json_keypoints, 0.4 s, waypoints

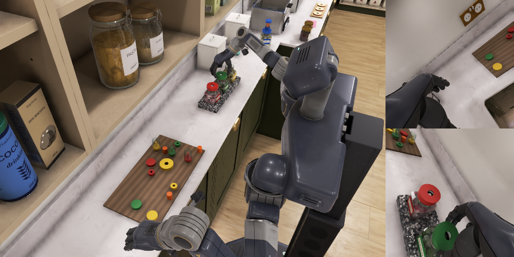R 521 -571 133, 0 0 -100, 79 61 0, 55, tips 15 9 125, 24 79 125, 7 80 126, -10 40 66, -21 39 60. L 299 457 259, 0 0 -100, -100 0 0, 96, tips 15 12 123, 21 -106 124, 4 -106 125, -13 -107 122, -28 -104 102. Base. Camera 37 760 1047, 32 -66 -68, -90 -44 0
{"right": {"points": [520.7, -571.5, 252.6, 490.9, -593.8, 132.5, 550.4, -548.1, 132.7], "thumb": [15.0, 9.4, 124.6], "index": [24.0, 79.1, 125.4], "middle": [6.8, 79.7, 126.2], "ring": [-9.8, 39.8, 65.9], "little": [-21.0, 38.8, 59.9]}, "left": {"points": [299.2, 456.5, 379.4, 240.8, 456.5, 259.6, 356.8, 456.6, 259.3], "thumb": [15.1, 12.0, 123.1], "index": [21.1, -105.7, 124.2], "middle": [4.0, -106.2, 125.3], "ring": [-12.5, -106.9, 121.5], "little": [-28.1, -104.4, 102.2]}, "base": [0.0, 0.0, 0.000]}

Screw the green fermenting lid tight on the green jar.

{"right": {"points": [519.9, -572.0, 252.3, 490.9, -577.7, 132.3, 548.8, -566.7, 132.2], "thumb": [15.9, 21.7, 123.9], "index": [23.1, 75.1, 125.5], "middle": [5.8, 73.8, 124.6], "ring": [-9.8, 39.8, 62.9], "little": [-20.5, 38.8, 56.8]}, "left": {"points": [299.1, 456.7, 379.4, 240.7, 456.5, 259.7, 356.7, 456.5, 259.2]}, "base": [-0.1, -0.1, 0.000]}
